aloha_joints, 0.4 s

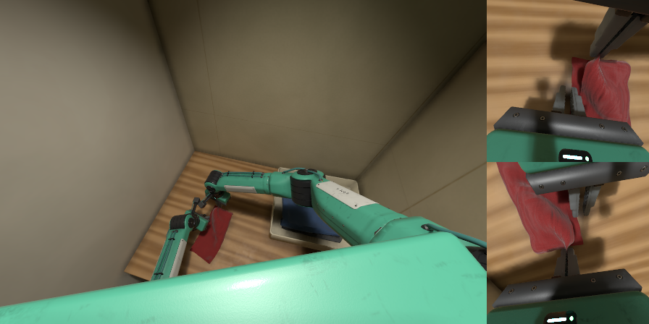R joints 50 3 -92 57 58 -66 -83, 540 46 55, -3 2 -100, 58 81 0, 2. L joints -5 2 -11 84 18 -52 -33, 500 122 17, 42 -32 -85, -61 -79 0, 11. Torso joints 922. Base. Head -9 52. Camera 129 -11 906, 61 -9 -79, -15 -99 0
[-0.080, 0.032, -0.200, 1.475, 0.312, -0.902, -0.584, 0.10, 0.870, 0.044, -1.613, 0.998, 1.016, -1.158, -1.441, 0.02, 0.922, 0.000, 0.000, 0.000, -0.151, 0.902]

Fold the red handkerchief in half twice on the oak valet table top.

[-0.079, 0.032, -0.200, 1.469, 0.311, -0.900, -0.585, 0.10, 0.844, -0.006, -1.622, 0.892, 1.002, -1.106, -1.499, 0.03, 0.922, 0.000, 0.000, 0.000, -0.149, 0.905]
